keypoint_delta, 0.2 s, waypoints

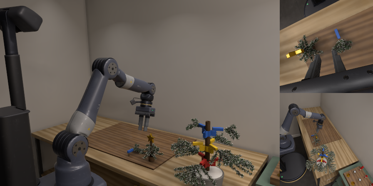R 1 432 1261, -17 95 -27, -70 8 71, 30. Base. Camera 590, -1 18 98, 100 4 0

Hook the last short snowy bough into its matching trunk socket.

R480538521485495491479490486 B500500500
